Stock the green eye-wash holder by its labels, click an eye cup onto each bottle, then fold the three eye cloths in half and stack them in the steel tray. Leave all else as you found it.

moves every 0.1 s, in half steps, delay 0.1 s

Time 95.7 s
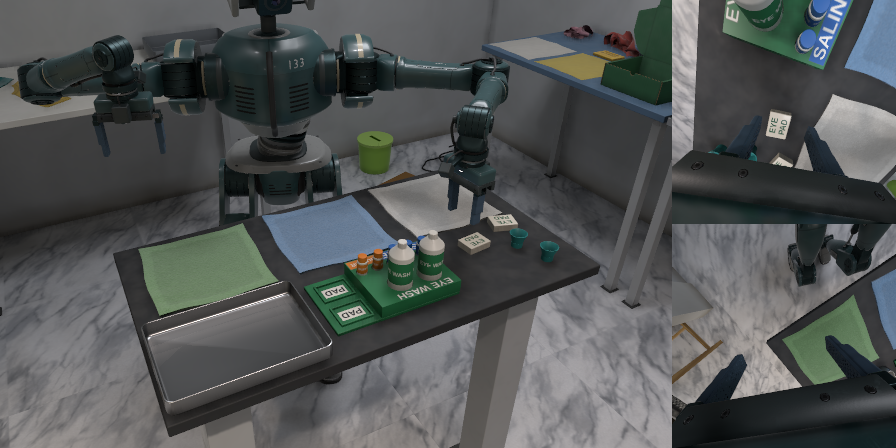C533 R392642546500600500600500506110e332614583 L573672525500600500448500585060e595619596

L532548515
L523534510
L513518507
L504506502
hold
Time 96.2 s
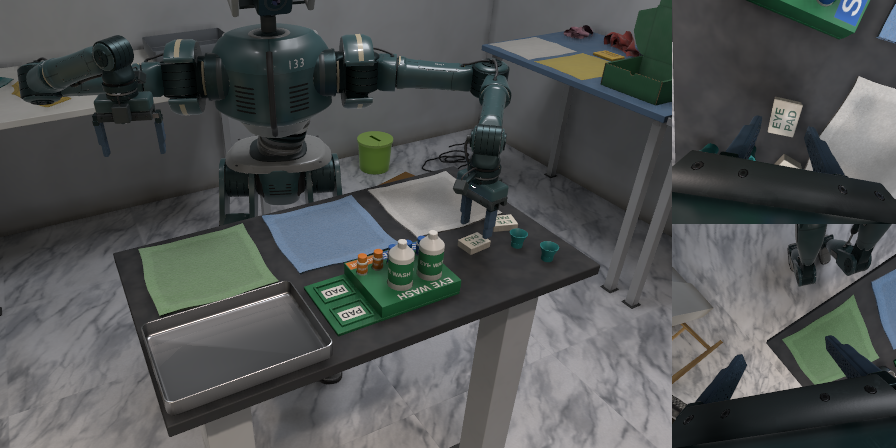C533 R392642546500600500600500506110e332614583 L581683528500600500447500585060e597621601

hold
hold
L500508500
L500520500
L500532502
L500538500
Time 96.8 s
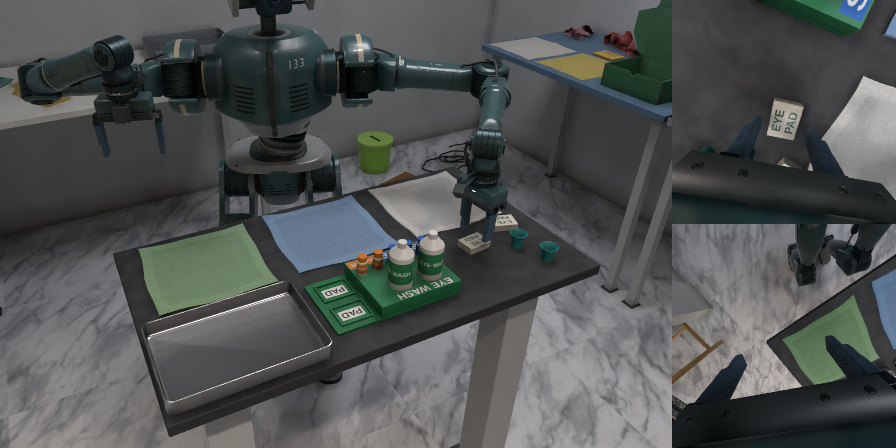C533 R392642546500600500600500506110e332614583 L581686528500600500447500585060e597621601

L500534502
L500524500
L500512500
L500504500
Le502492500
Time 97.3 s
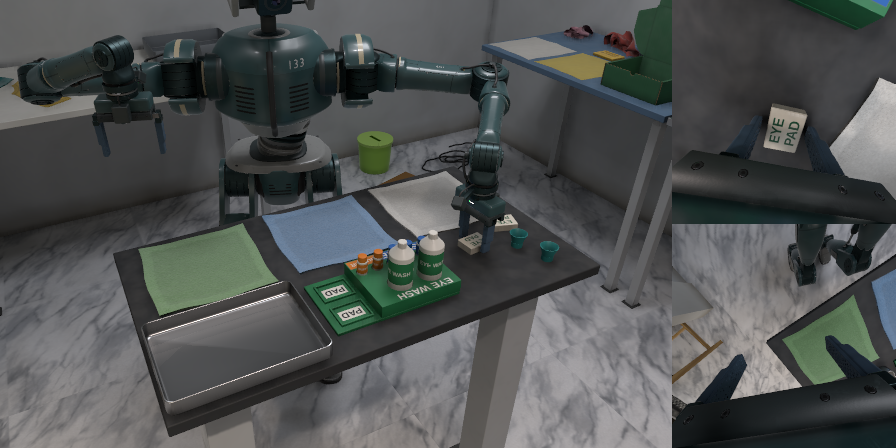C533 R392642546500600500600500506110e332614583 L581693528500600500447500585060e596623600

hold
hold
hold
L500500500500500500496
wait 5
L500500500500500500496
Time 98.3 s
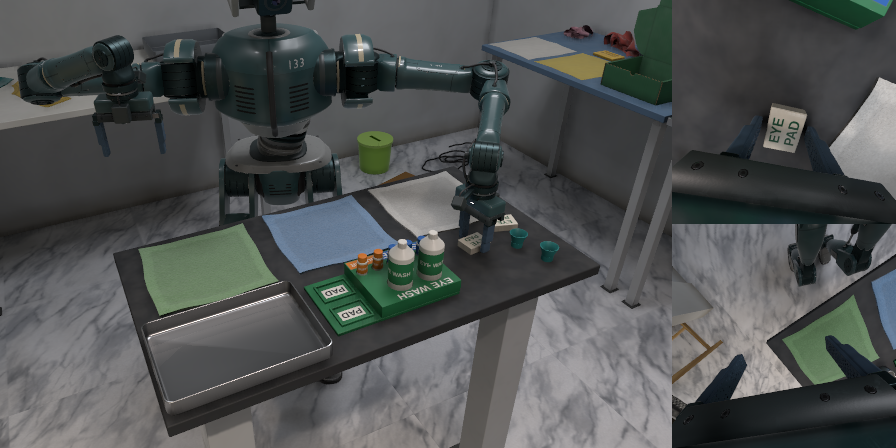C533 R392642546500600500600500506110e332614583 L581693529500600500447500585056e596622600

hold
L500500500500500500496
hold
L500500500500500500496
hold
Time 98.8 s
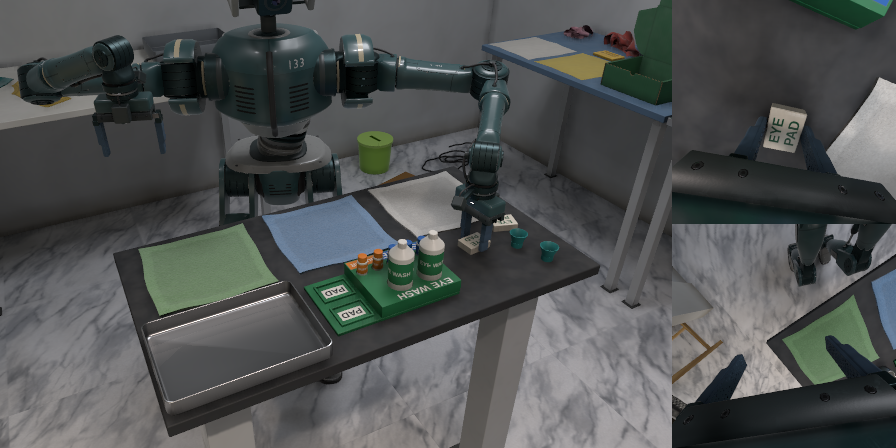C533 R392642546500600500600500506110e332614583 L581693529500600500447500585048e596622600

L500500500500500500496
hold
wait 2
L500484500
L500464500
L498444500
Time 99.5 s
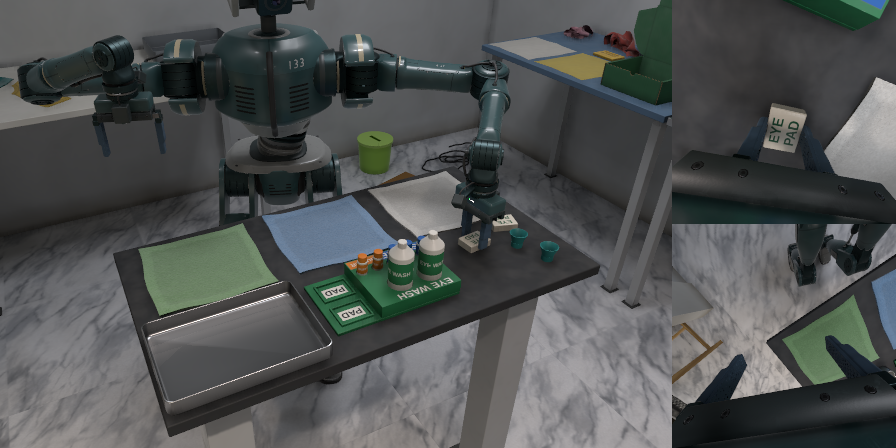C533 R392642546500600500600500506110e332614583 L581690528500600500447500585044e596622600

L490436499
L471438495502502500500
L451452493502506500500
L437466490500508500500
L431474489500506500500
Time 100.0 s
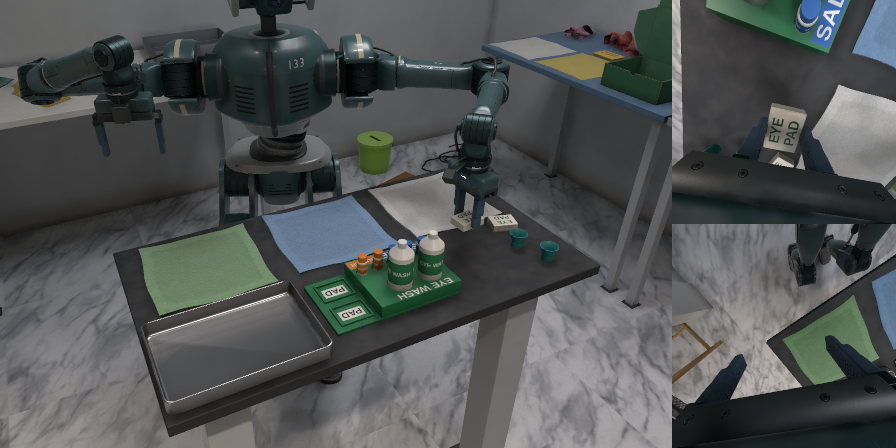C533 R392642546500600500600500506110e332614583 L573675527500600500449500586044e596619599

L429478489500506500500
L427480489500508500500
L428482485500508500500e483488453
L430486479e479486446
L429492475
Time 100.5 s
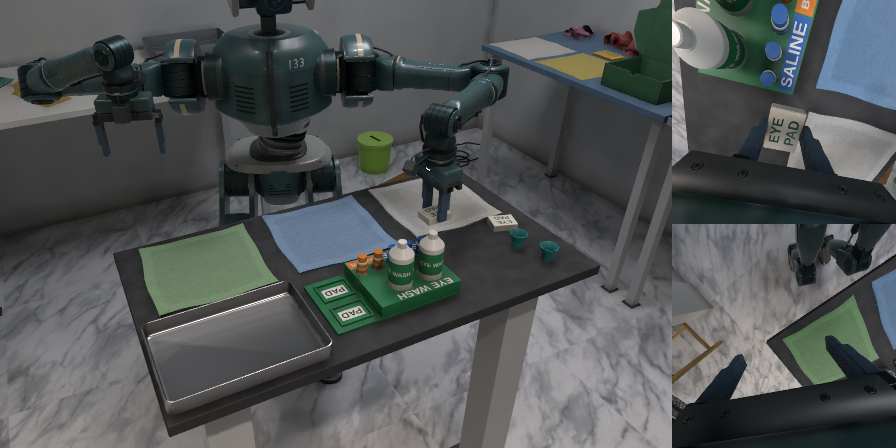C533 R392642546500600500600500506110e332614583 L553670524501600500455500589044e593617589

L431498470
L433498468
L432500466
L432500466500502500500
L430500466
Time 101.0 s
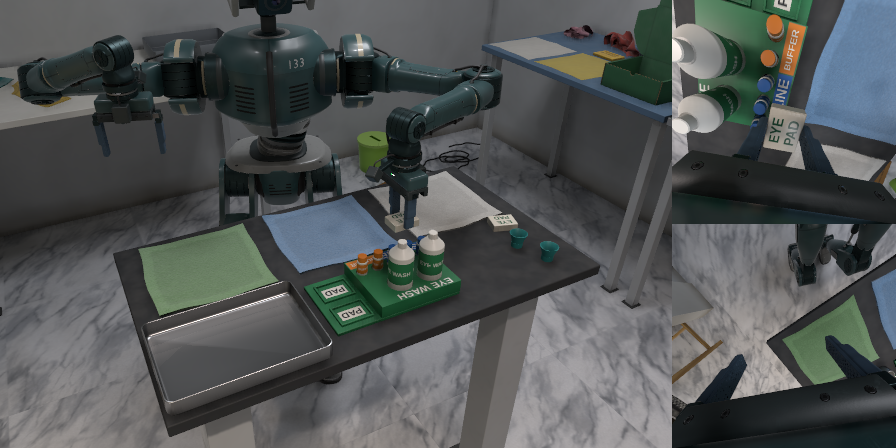C533 R392642546500600500600500506110e332614583 L535669515500600501455500589044e585616573

L430500466
L432500466
L432500464e449490451
L432500464498500500500
L434500464
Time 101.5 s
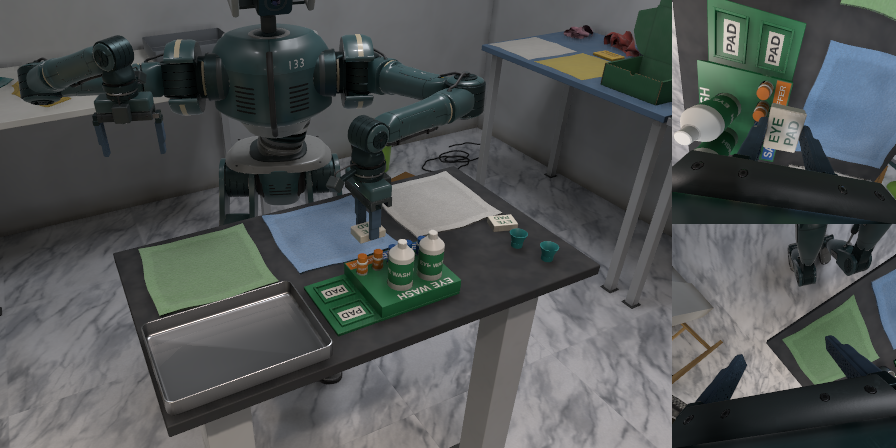C533 R392642546500600500600500506110e332614583 L516669506500600501456499590044e572615558

L440502460
L457510446
L476518436
L496524432
L507526429
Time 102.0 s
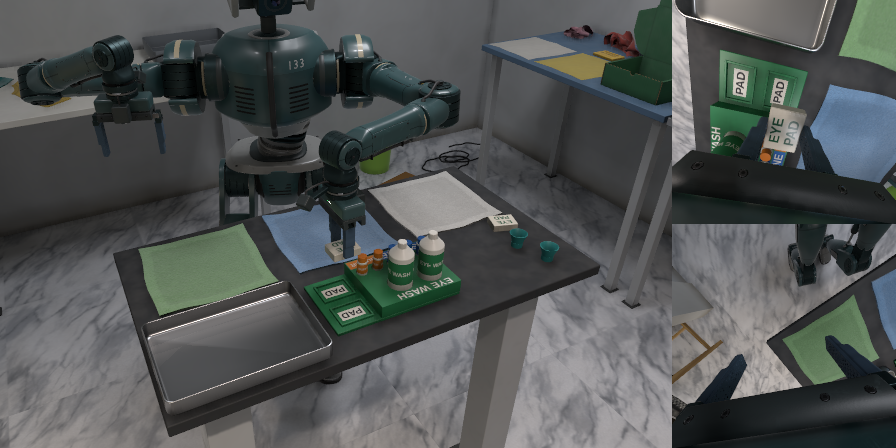C533 R392642546500600500600500506110e332614583 L504672492500600501456499590044e557616547

L511526427
L511526431
L512534437
L513544447
L511544465
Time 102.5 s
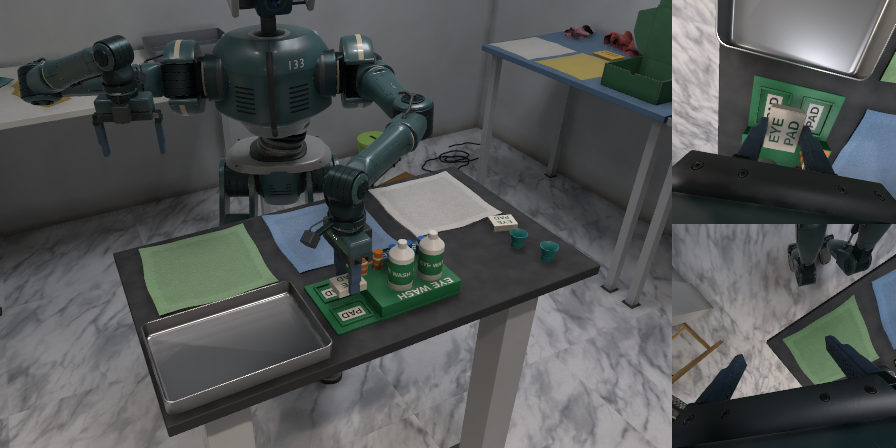C533 R392642546500600500600500506110e332614583 L507680474500600501456499590044e542620541

L508536481
L505522491
hold
hold
hold
hold
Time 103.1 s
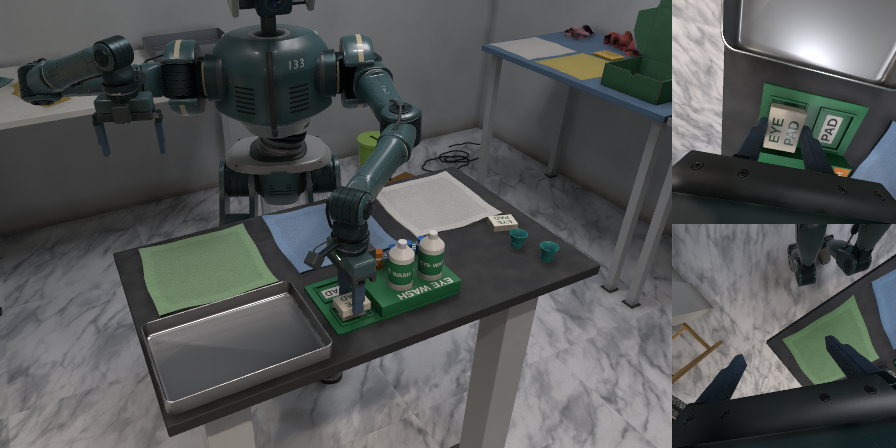C533 R392642546500600500600500506110e332614583 L508687470500600500456500590044e536625539

hold
L500504500
L500508500
L498508500
L498506500
L500506500
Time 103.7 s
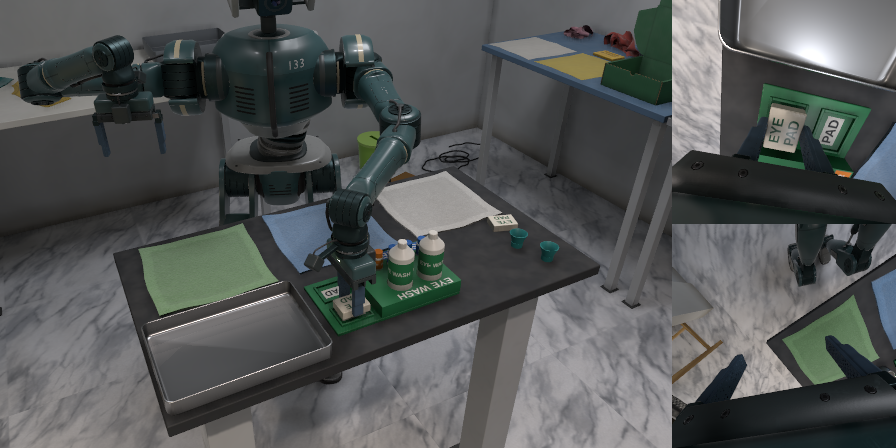C533 R392642546500600500600500506110e332614583 L508688470500600500456500590044e536625539

L500508500
L500508500
L500506500
L500506500
L500508500
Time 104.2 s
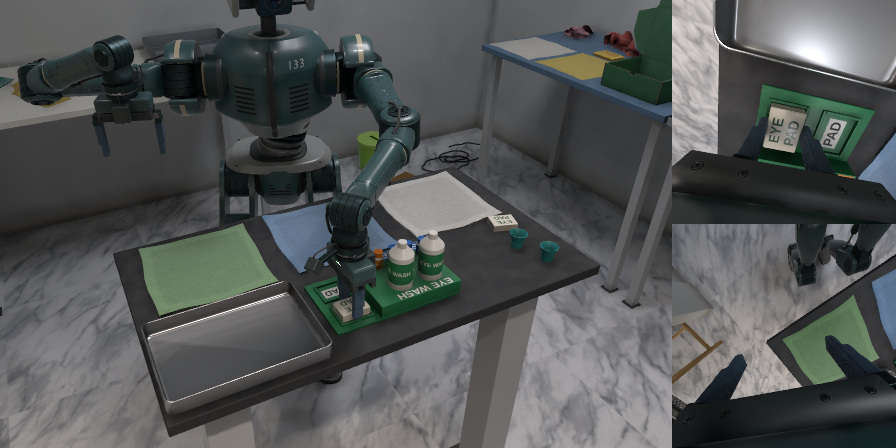C533 R392642546500600500600500506110e332614583 L508690470500600500456500590044e536626539

L500508500
L500506500
L500508500
hold
L500500500
hold
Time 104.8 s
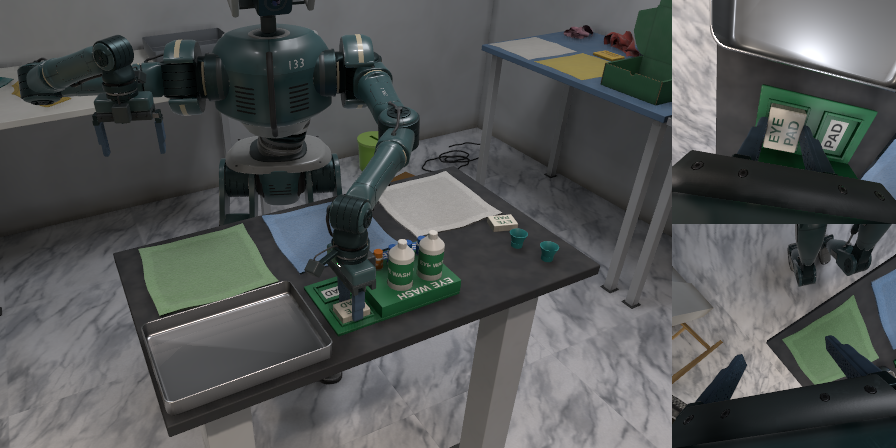C533 R392642546500600500600500506110e332614583 L508691470500600500456500590044e535627539

hold
hold
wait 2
L500500500500500500513
hold
hold
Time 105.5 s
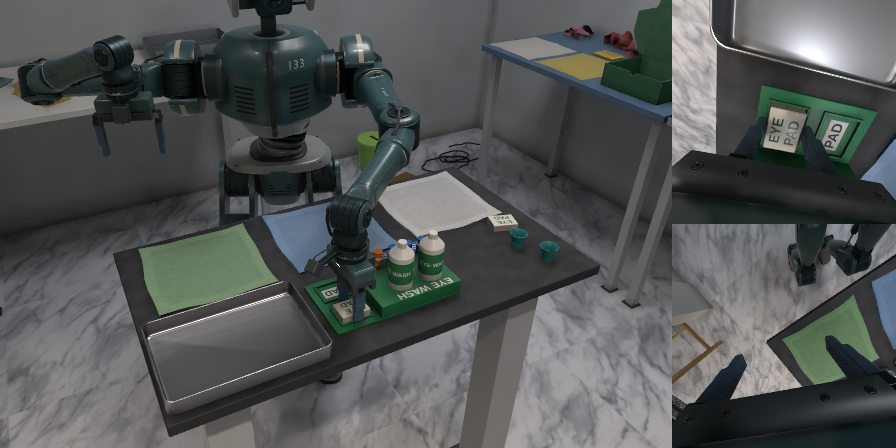C533 R392642546500600500600500506110e332614583 L508691470500600500456500590054e535627539

hold
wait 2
L500484500
L500466502
L497450514
L493442529
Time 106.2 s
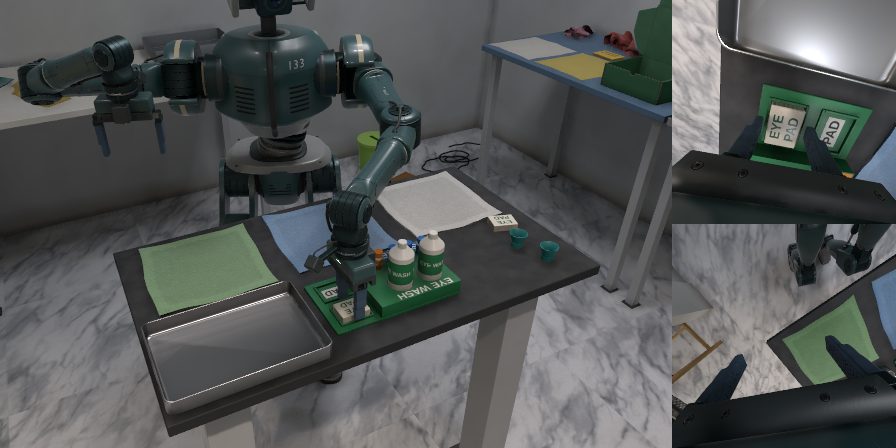C533 R392642546500600500600500506110e332614583 L508688470500600500456500590057e536625539

L488452547
L484466564
L483474572
L483474574
L487474572
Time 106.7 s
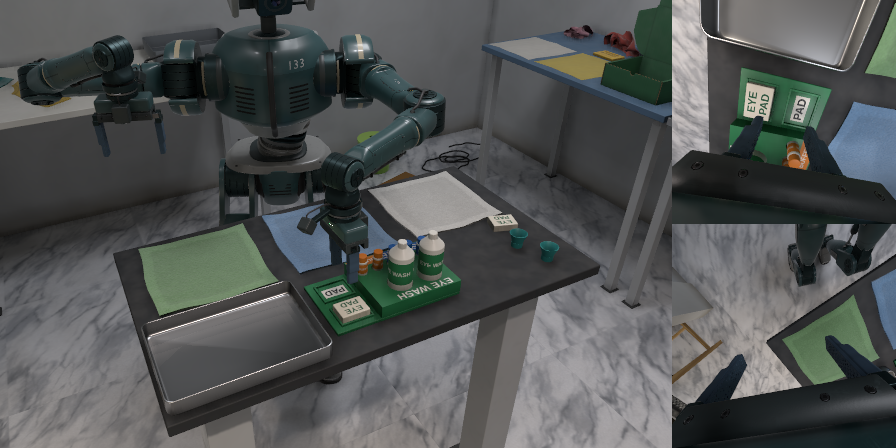C533 R392642546500600500600500506110e332614583 L505676484500600500456500590057e550619544

L495476571
L518484565502502500500
L544490556
L561496546502504502500
L566498538502504502500
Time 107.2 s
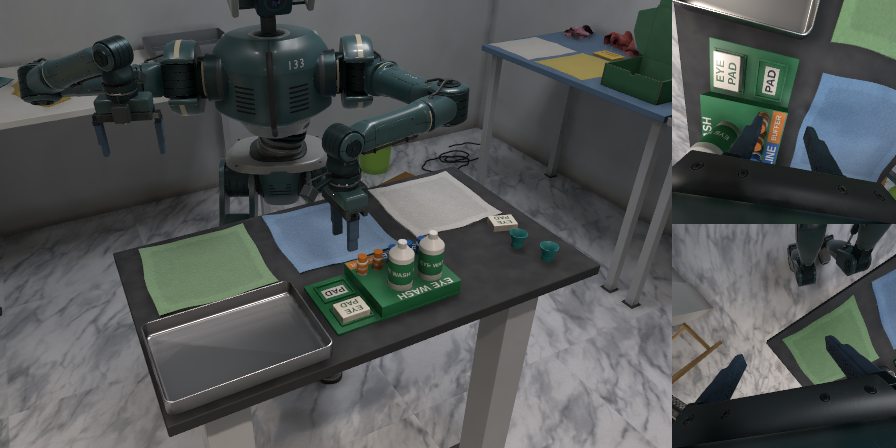C533 R392642546500600500600500506110e332614583 L507670502501600500457501590057e564616551

L568500536502504500500
L568500536500504500500
L570500536500504500500
L570500536502506500500
L570502536
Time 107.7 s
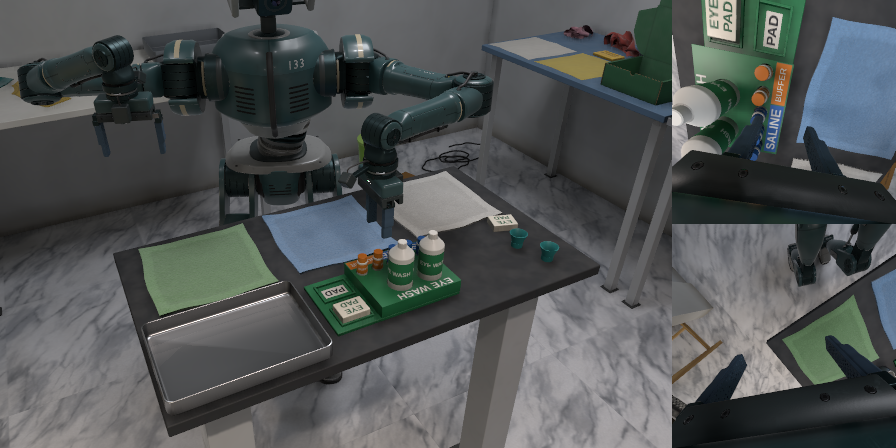C533 R392642546500600500600500506110e332614583 L526670512500600499460500592057e579617565

L570502536502504500500
L568500536500504500500
L568500536500504500500
L568502536500504500500
L570504536502504500500
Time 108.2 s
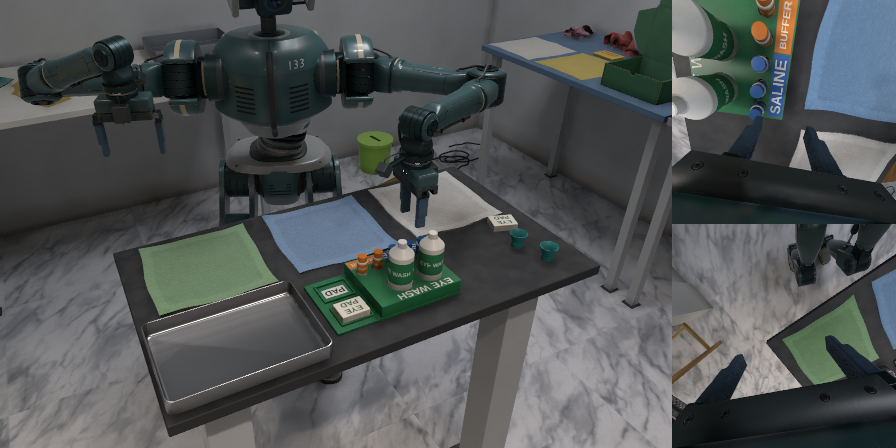C533 R392642546500600500600500506110e332614583 L545670522500600500464500593057e590618581

L570506534502506500500
L567510532500508500500
L567514532500508500500
L569516532500508500500
L570516534500508500500
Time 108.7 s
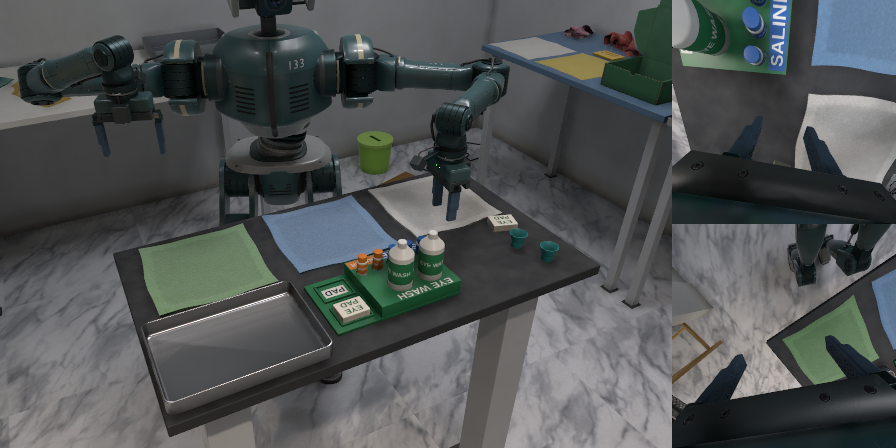C533 R392642546500600500600500506110e332614583 L563672531500600500470500595057e596620599

L570516534502508500500
L569516532502508500500
L569516532500510500500
L568516534500510500500
L568514534500508500500
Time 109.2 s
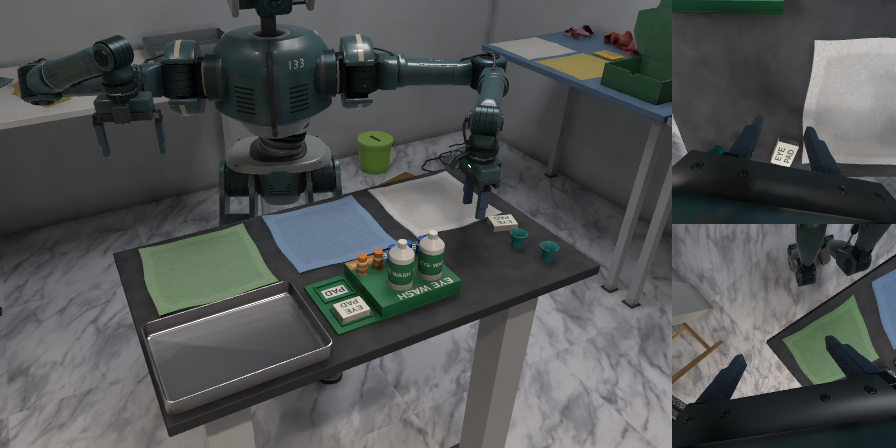C533 R392642546500600500600500506110e332614583 L582677540499600500478500598057e598620613

L569516532500508500500
L567516530500508500500
L553512525500506498500
L538508518500504498500
L521504510
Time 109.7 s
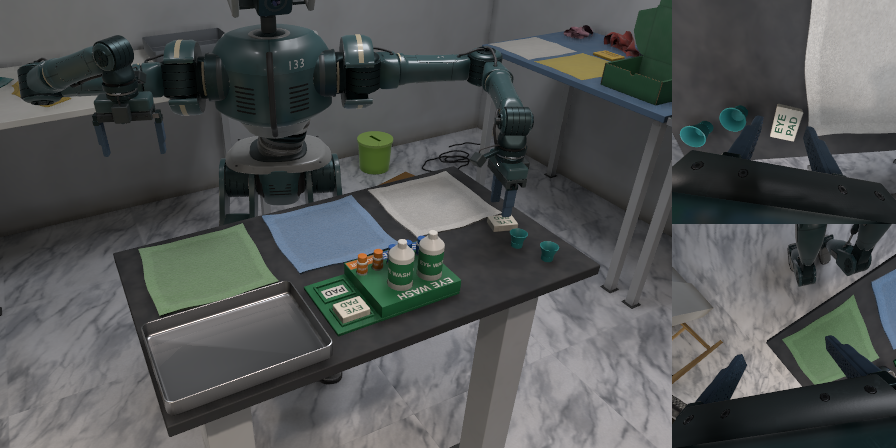C533 R392642546500600500600500506110e332614583 L600681548500600500485500599057e597620623

hold
hold
hold
hold
L500508498
L500516500
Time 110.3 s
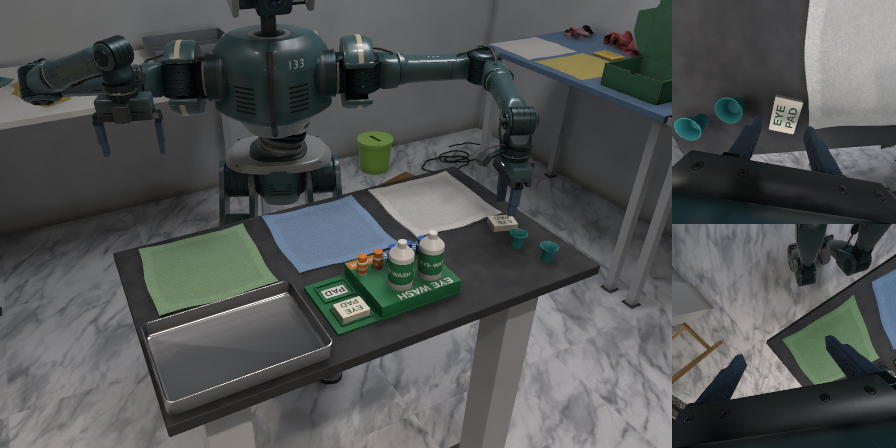C533 R392642546500600500600500506110e332614583 L603681549500600500486500599057e597620624

L500524502
L498532502
L498536500
L500532500
L500526502
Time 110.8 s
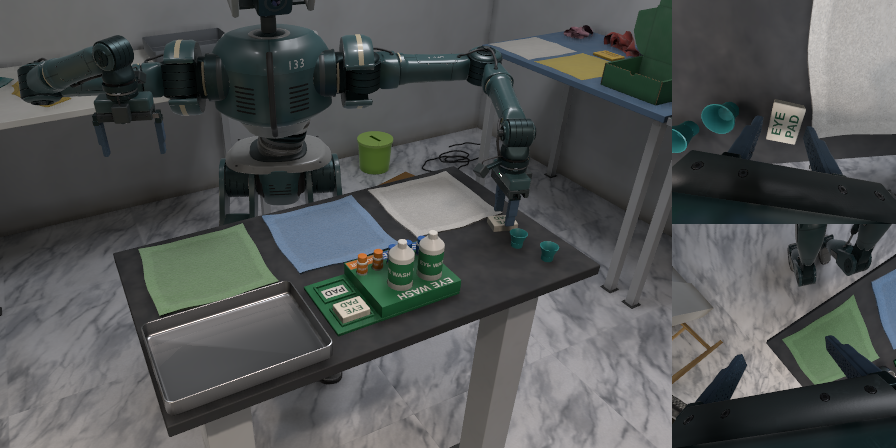C533 R392642546500600500600500506110e332614583 L602689549500600500486500599057e597620623

L500518502
L500510500
hold
hold
hold
L500500500500500502496
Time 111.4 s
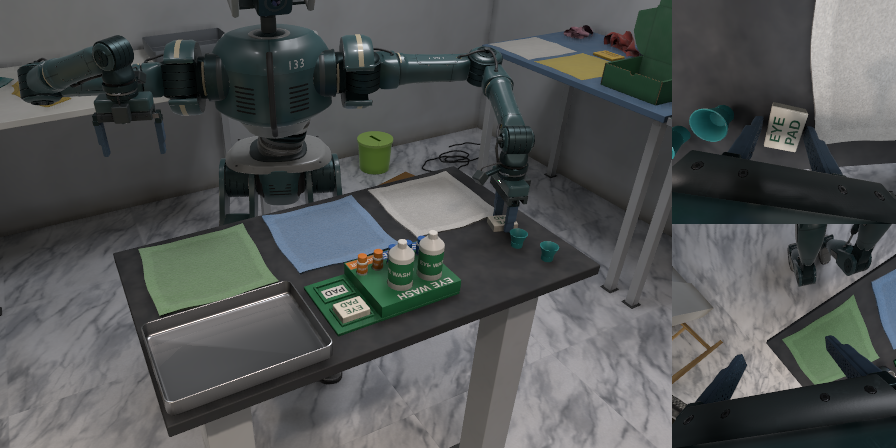C533 R392642546500600500600500506110e332614583 L603693550500600500486500599057e598620622

hold
L500500500500502500496
hold
L500500500500500500496
hold
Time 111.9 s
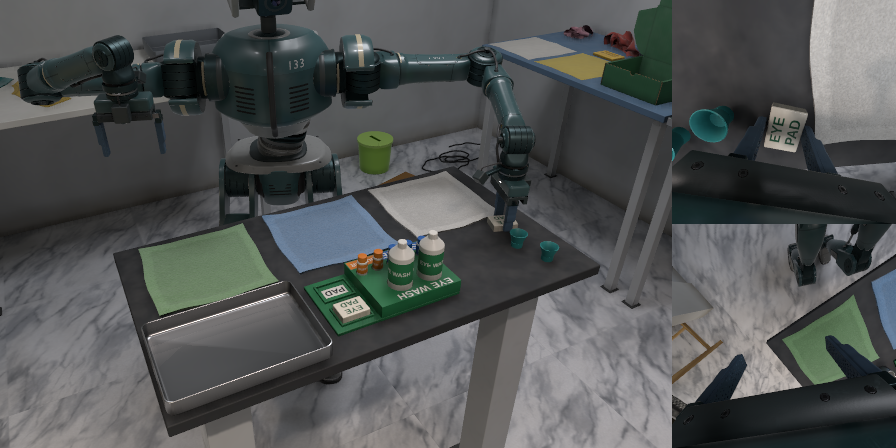C533 R392642546500600500600500506110e332614583 L603693550500600500487500599049e598620622

L500500500500500500496
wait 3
L500500500500500500506
hold
hold
L500484500
L498464498
L492446497500498500500
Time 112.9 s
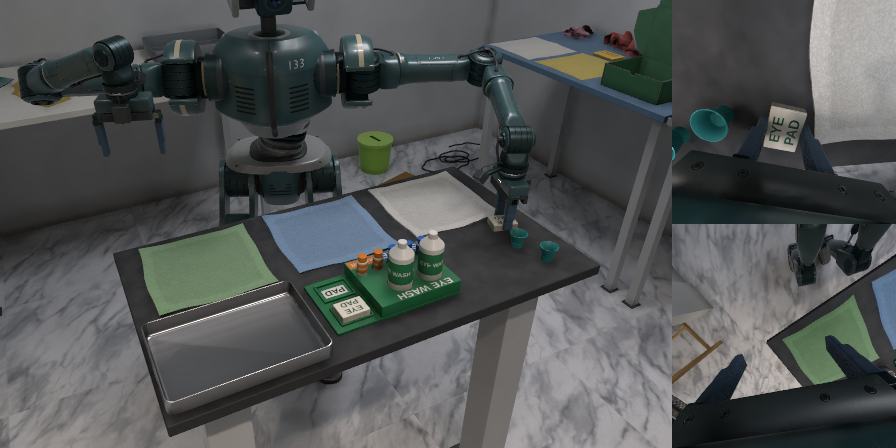C533 R392642546500600500600500506110e332614583 L603691550500600500487500599044e597620623

L481438492
L462450482502496500500
L443468471502492500500
L432478466500490500500
L430484466500492500500
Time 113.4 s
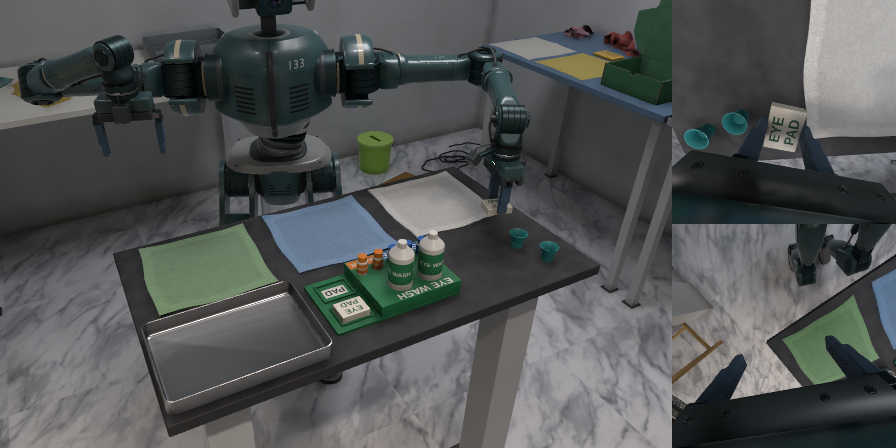C533 R392642546500600500600500506110e332614583 L595678546500600501483499599044e598620620

L430486466500492500500
L430484466500492500500
L430484466500490500500
L430484466500490500500
L433484468500492500500
